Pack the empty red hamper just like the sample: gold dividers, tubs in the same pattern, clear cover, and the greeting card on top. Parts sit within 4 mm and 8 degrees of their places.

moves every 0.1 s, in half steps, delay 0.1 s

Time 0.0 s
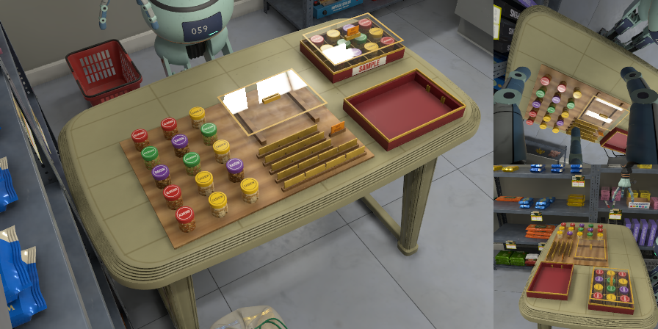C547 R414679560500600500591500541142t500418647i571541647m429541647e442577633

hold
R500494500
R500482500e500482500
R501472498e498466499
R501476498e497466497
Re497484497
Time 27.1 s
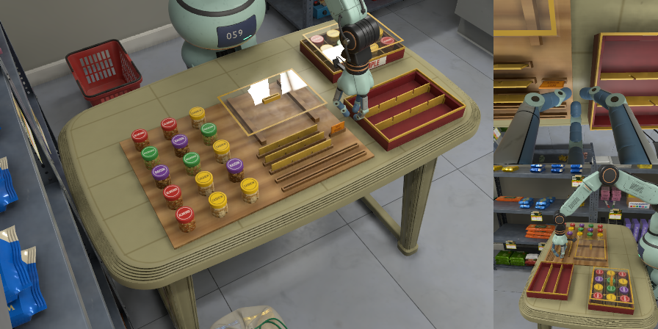C547 R560742522502600499600498496016t500484647i514508646m486508647e520622574

R416500439
R416500439500500502500
R421500442
R428500446499498502500
R439502456
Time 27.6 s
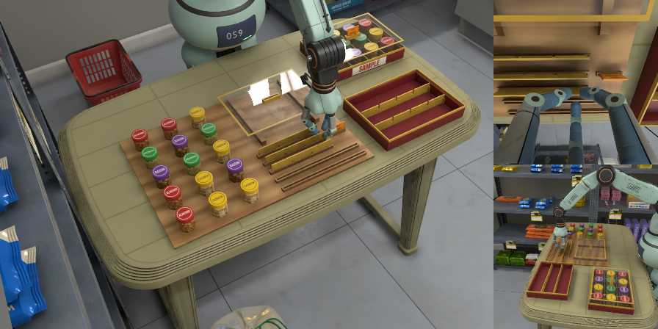C547 R537742505501600500600499496016t500484647i514508646m486508647e507624566

R452500467500500502500
R464500474
R477500483
R490500492
hold
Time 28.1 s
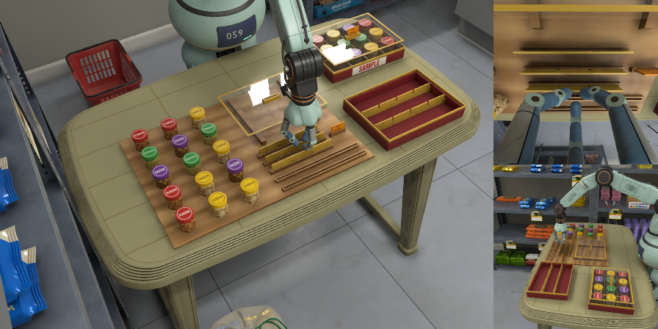C547 R524742496500600500600500496016t500484647i514508646m486508647e501627562

hold
hold
hold
R500520500
R500540500
R500544500
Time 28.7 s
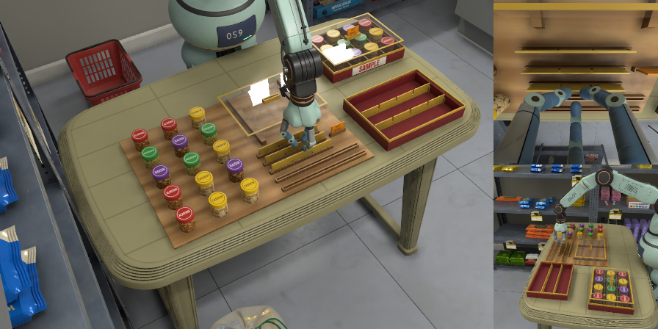C547 R524744496500600500600500496016t500484647i514508646m486508647e501628561

R500536500
R500520500
hold
R500500500
Rt500505500i496498500m505497500
hold
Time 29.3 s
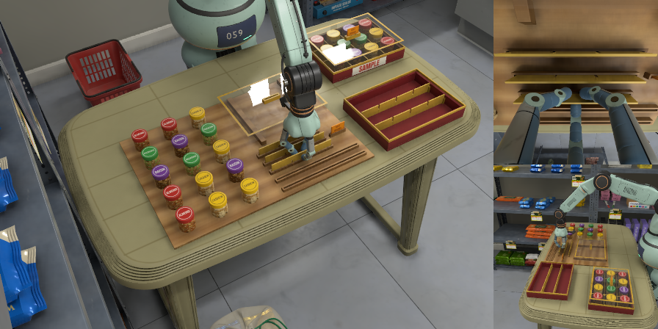C547 R524751496500600500600500496016t500484647i514508646m486508647e502634560

Rt500506500i496498500
Rt500506500i496497500m505497500
Rt500506500i496497500m501499500
Rt500500499i496497500
Ri495498500
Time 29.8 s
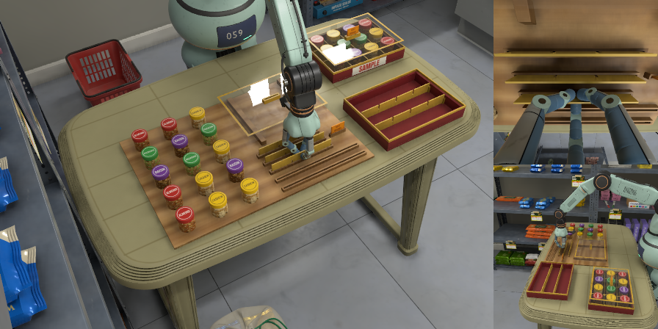C547 R524751496500600500600500496004t500491648i509504647m490506648e502633560

Rt500508496i492496495m511494494
Rt500522489i478488483m526485482
Rt500531479i467482467m537479466
Rt500532476i465480463m538478461
hold
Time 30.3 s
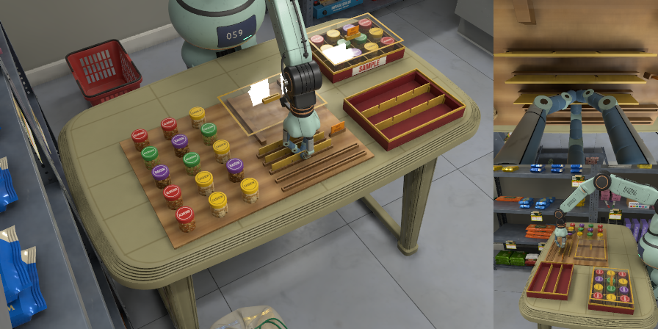C547 R524751496500600500600500496000t500495646i505503646m492506647e502634560

hold
R500478500
R505454503500502500500
R522442513500510500500
R543448524500520500500
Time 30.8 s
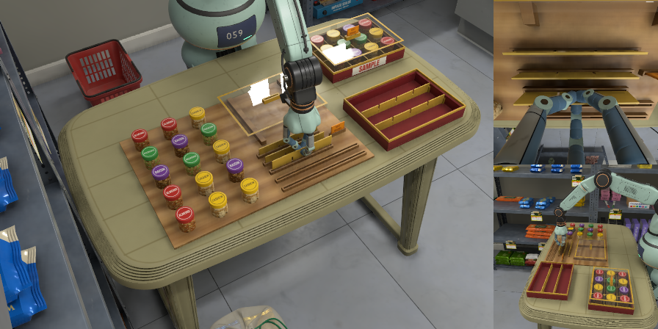C547 R525745497500600500600500494000t500495645i505503646m492506647e502627562

R562468534500530500500
R572488539500534502500
R577498542500536502500
R577500542502536500500
R573500541502536500500
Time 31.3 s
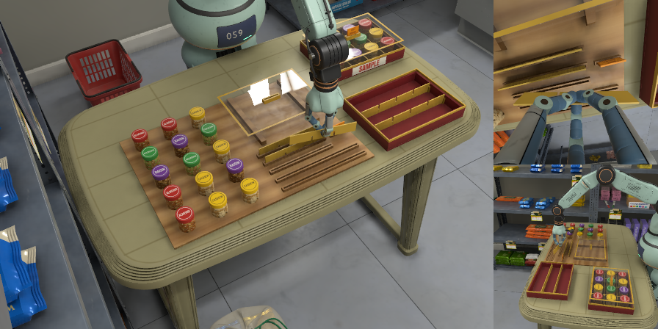C547 R543739507499600500594501465000t500495645i505503646m492506647e512624568

R573500541500536500500
R573500541500536498500
R574500541500536498500
R574500541500534500500
R573502541500534500500
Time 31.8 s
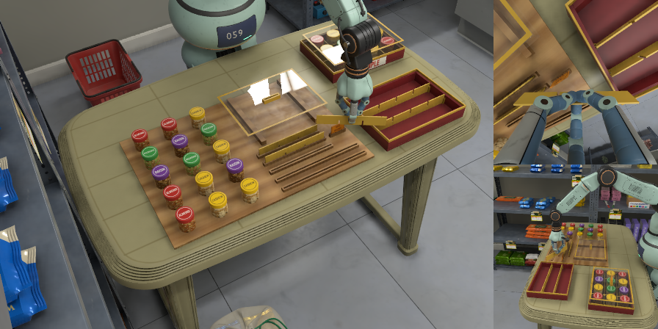C547 R562739517500600500578500438000t500495645i505503646m492506647e520624573

R575500543500536500500
R573500541500536500500
R575500543500536498500
R577500542500536498500
R577500542502536500500
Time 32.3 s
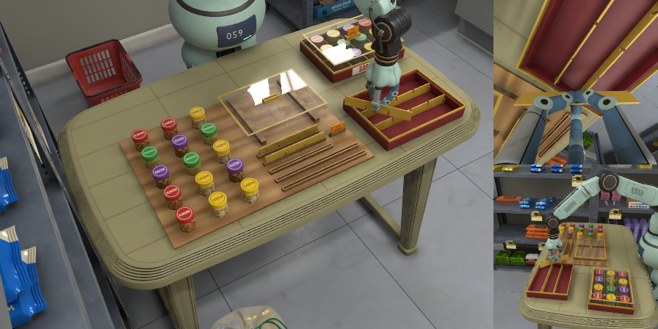C547 R582739529500600500553500415000t500495645i505503646m492506647e531628580

R577502542502538500500
R574500541500538498500
R573500541500536498500
R571500542500534500500
R568500538500532500500
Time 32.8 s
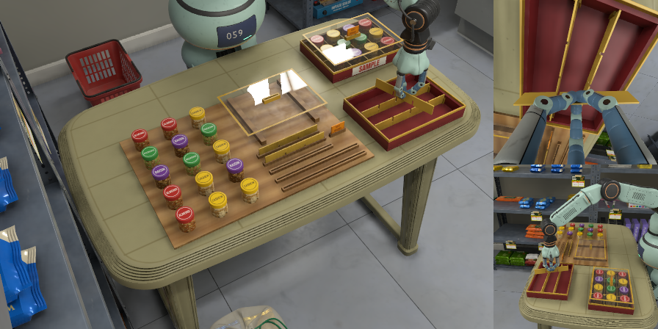C547 R605739542500600501517500402000t500495645i505503646m492506647e543640588

R557502531500526500500m537477462
R546506525500522498500
R529514515500514498500
R516520506500506500500
R507514502500502500500
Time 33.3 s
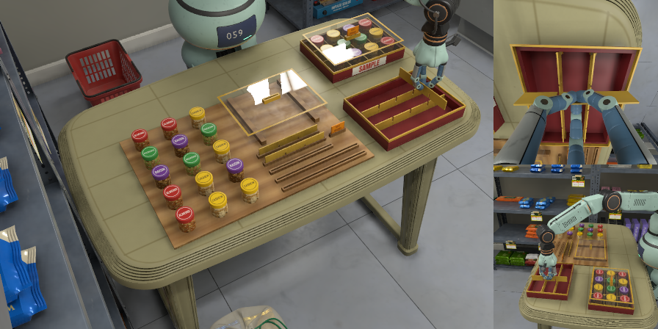C547 R617741548500600500498500400000t500495645i505503646m492506647e547648592

hold
R500500500
hold
hold
hold
hold
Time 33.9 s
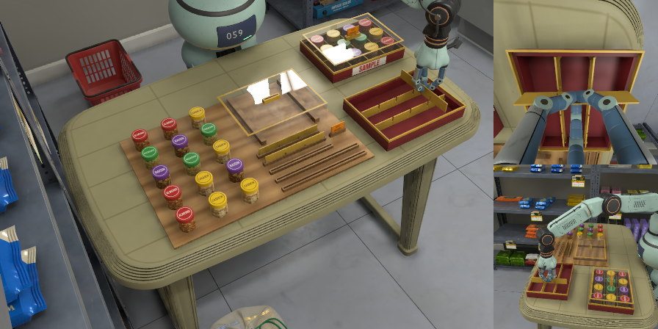C547 R618742549500600500497500400000t500495645i505503646m492506647e548651592

R498502500498502500500
R499506502499504502500
R499508502499504502500
hold
R500504500
R500508500
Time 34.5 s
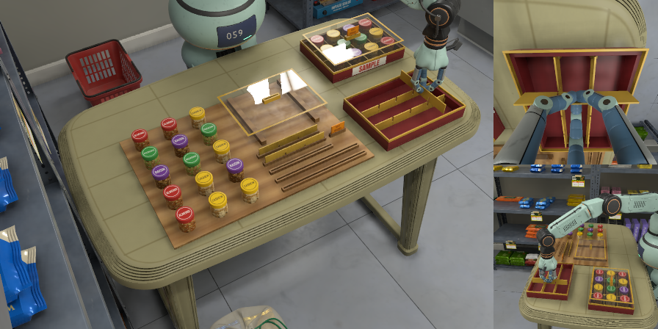C547 R617744549499600499495499400000t500495645i505503646m492506647e548652592

R500512500
R500510500
R500510500
R500512500
R500512500
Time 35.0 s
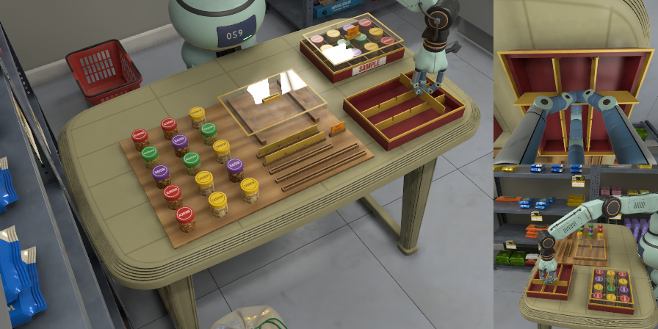C547 R617746549499600499495499400000t500495645i505503646m492506647e549654592

R500512500
R500512500
R500510500
R500510500
R500512500
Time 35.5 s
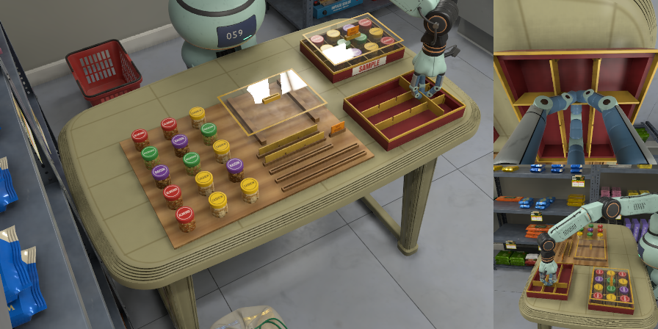C547 R617750549499600499495499400000t500495645i505503646m492506647e549656592

R500512500
R500512500
R500510500
R500506500
R500506500
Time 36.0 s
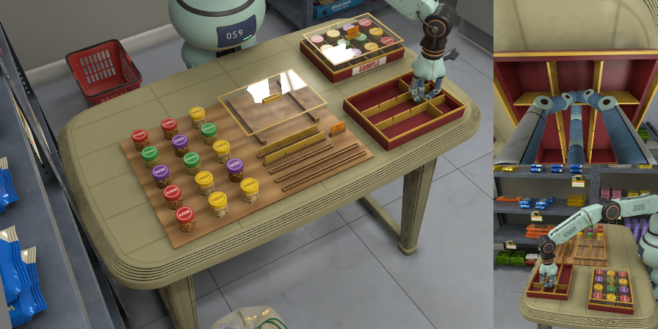C547 R617752549499600499495499400000t500495645i505503646m492506647e549659592

hold
Ri466480464
R500500500
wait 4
Rt500516490i480488485m522487484
Rt500499500i500501500m501500500
Rt500497500i502502500m498501500
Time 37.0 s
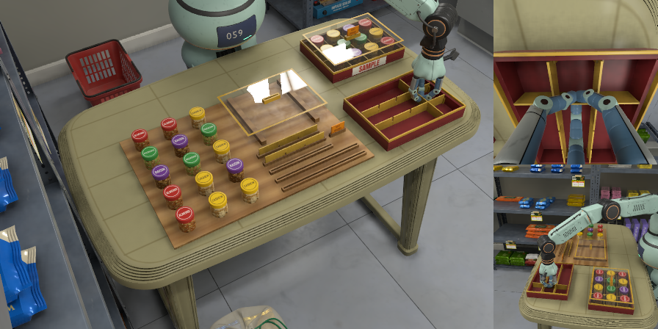C547 R617752549499600499495499400000t500495646i505503646m492506647e549659592

Rt500495500i504503500m497502500
Rt500491500i507505500m495503499
Rt500491500i507504500m495502499
Ri506503501m497501500
Rt500498500i506503502m499499500
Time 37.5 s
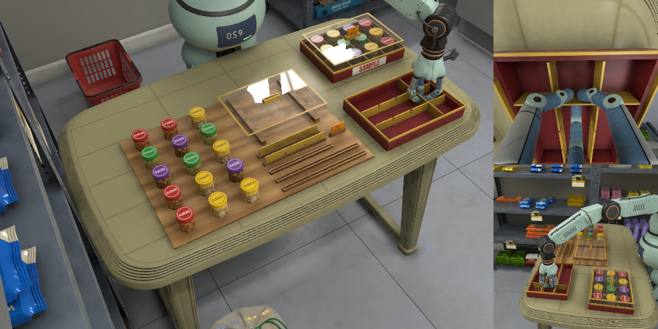C547 R617752549499600499495499400013t500484646i510506645m486509646e549659592

R501490498i506504502m501499500
R501472498t500501501i506503503
R488458493500494500500i504503502
R463454485500482500500i499500500
R442466476502474500500i498499499
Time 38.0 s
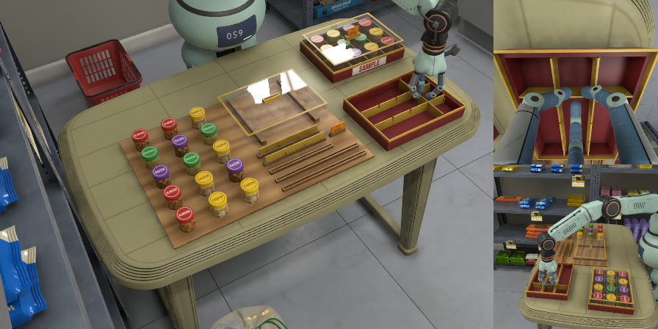C547 R616747548499600499496499400018t500484647i516509647m486508646e548652592

R430484468502468501500
R423496464500464502500
R423500464500464500500
R425498465502464500500
R425498465502464501500
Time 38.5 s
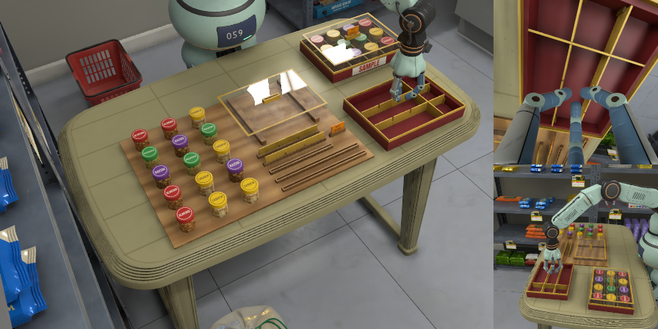C547 R596743539500600499530499405016t500484647i515508647m486508646e537632584

R423500464500464502500
R421500465500464500500
R425500464500466500500
R425500464500466502500
R423500466500464502500
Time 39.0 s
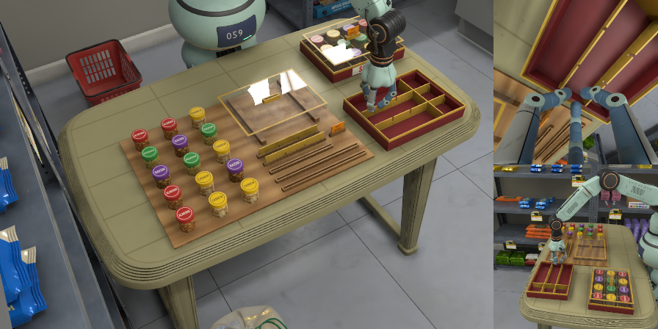C547 R576742530500600500558500418016t500484647i515508647m486508646e528626579

R423498466500464500500
R425500464500464500500
R425500465500464502500
R423500464500464502500
R425500464500464500500
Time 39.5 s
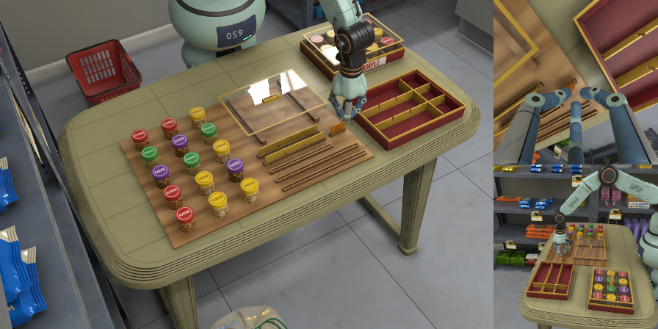C547 R553742519500600500584500446016t500484647i515508647m486508646e516621572

R423500464500464500500
R423500464500464500500
R425500465500464500500
R429500466500466500500
R439500470500470502500
